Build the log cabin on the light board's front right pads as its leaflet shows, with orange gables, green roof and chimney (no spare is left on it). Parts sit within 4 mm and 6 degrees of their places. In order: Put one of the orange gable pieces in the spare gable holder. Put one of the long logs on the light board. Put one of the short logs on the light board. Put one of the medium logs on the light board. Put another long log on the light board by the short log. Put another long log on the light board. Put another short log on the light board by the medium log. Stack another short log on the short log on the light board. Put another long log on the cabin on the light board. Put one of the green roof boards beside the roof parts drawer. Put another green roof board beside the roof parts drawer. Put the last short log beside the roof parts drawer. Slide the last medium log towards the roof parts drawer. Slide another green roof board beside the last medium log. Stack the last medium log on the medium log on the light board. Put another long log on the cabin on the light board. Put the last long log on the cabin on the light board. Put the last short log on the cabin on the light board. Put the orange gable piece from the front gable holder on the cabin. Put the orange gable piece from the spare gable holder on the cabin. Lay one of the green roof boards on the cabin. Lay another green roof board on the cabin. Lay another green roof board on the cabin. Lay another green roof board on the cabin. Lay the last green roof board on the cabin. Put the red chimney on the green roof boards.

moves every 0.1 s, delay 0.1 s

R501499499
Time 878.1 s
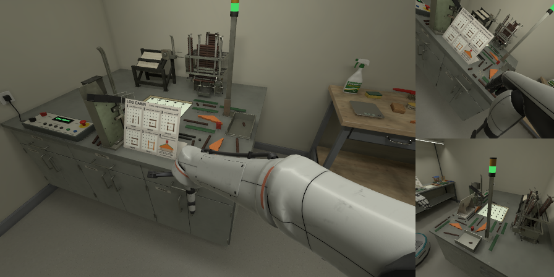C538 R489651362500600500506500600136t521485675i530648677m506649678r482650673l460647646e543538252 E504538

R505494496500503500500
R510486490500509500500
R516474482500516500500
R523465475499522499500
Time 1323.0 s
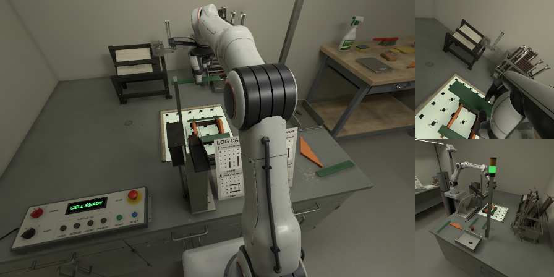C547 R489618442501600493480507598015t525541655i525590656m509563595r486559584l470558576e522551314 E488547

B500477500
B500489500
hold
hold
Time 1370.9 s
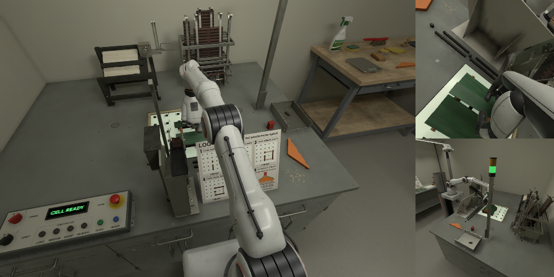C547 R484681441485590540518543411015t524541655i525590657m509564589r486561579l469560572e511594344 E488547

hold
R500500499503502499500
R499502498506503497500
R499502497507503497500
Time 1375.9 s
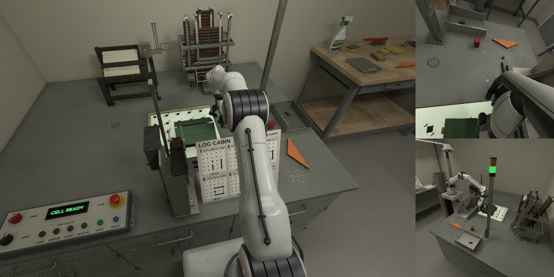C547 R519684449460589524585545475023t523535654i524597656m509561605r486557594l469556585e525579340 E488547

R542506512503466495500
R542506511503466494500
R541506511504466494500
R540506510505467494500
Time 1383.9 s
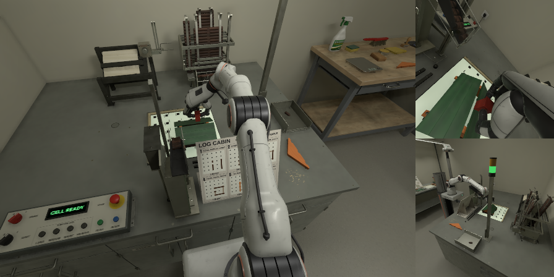C547 R486675448498598521401501484010t525544655i525586656m509564589r486560579l469560572e527587344 E488547

hold
hold
R501500499
hold
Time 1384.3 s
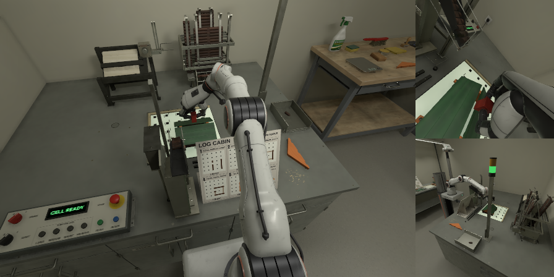C547 R482675446496598521402500480010t525544655i525586656m509564589r486560579l469560572e525588344 E488547

hold
R501499499
R502499499
hold
hold
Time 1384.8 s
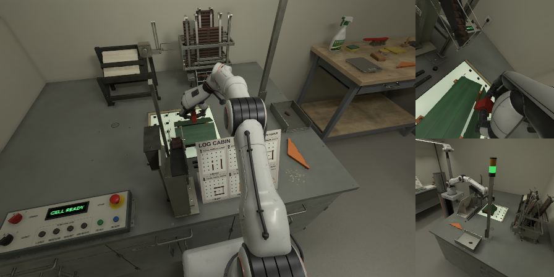C547 R482676446495598521402500480010t525544655i525586656m509564589r486560579l469560572e526588345 E488547

hold
R500505499500501499500
R499510499500502498500
R499513499
R500512499
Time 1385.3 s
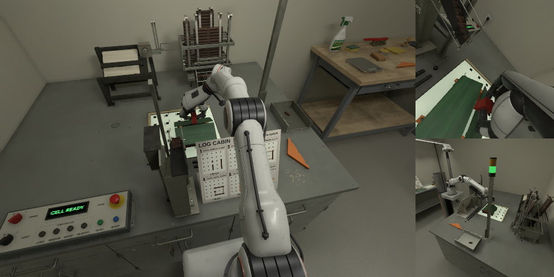C547 R482678446497598521402501481010t525544655i525586656m509564589r486560579l469560572e525588345 E488547

R501510499
R501506500501500500500
R501503499
R500500499
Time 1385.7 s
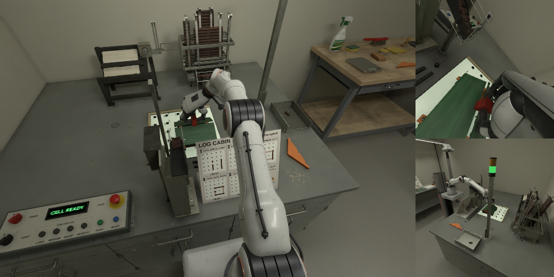C547 R482683447498598521402502482010t525544655i525586656m509564589r486560579l469560572e525590345 E488547

hold
hold
R501499498
hold
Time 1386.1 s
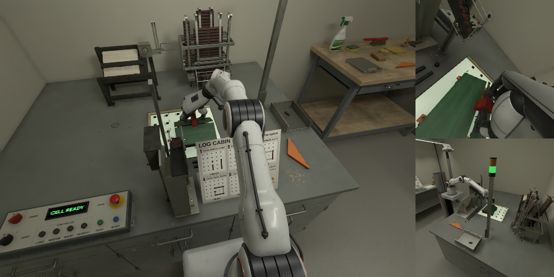C547 R482683447498598521402502482010t525544655i525586656m509564589r486560579l469560572e525590345 E488547

R501499498
hold
R501499499
hold
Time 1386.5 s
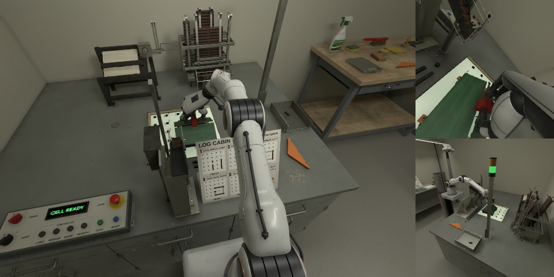C547 R482683446498598521402502482010t525544655i525586656m509564589r486560579l469560572e525589345 E488547

Rt500505498i500496499r499501500
Rt500502500i500499500r500501500
Rt500499500i500501500r500499500
Rt500498500r500499500
Rt500498500i500502500
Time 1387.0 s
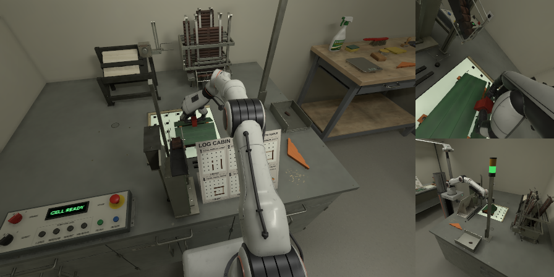C547 R482683446498598521402502482012t524543655i525587657m509564589r486560580l469560572e525590345 E488547

Rt500497500i500502500
Rt500494500i499507500m500499503r500500502l500499502
Rt500493500i499509499m500499508r500497504
Rt499496500i499507500m500497510r500498508l501497507
Rm499498510r500499506l502496506
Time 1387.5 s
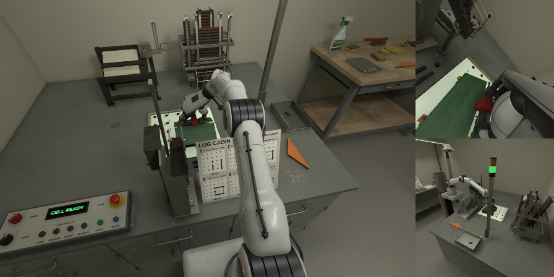C547 R482683446498598521402502482020t524537655i524594656m509563592r486559581l468559573e525590345 E488547

Rm499500508r500500504l501498507
Rm500501506r500500503l501499505
Rr500500503l500501504
Rr500500503l500500503
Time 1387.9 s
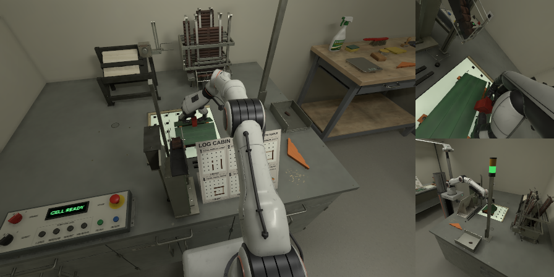C547 R482683446498598521402502482023t523535655i524597657m509562604r486557588l470556581e525590345 E488547

Rr500500503
Rr500500503
R501497499l501500501
R501489499
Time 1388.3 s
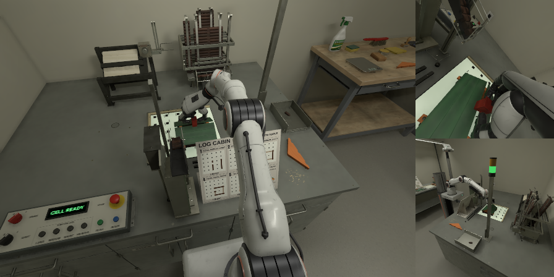C547 R482683446498598521402502482023t523535655i524597657m509562605r486557593l469556584e525589345 E488547

R500480500
R500472503502500500500
R499469507504500500500
R498463514507500501500
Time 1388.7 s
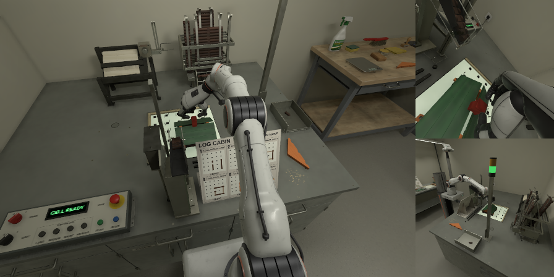C547 R482674448498597523402502482023t523535655i524597657m509562605r486557593l470556585e525587344 E488547

R498459519509500501500
R499465517509500501500
R499474512507500501500
R500486506504500500500
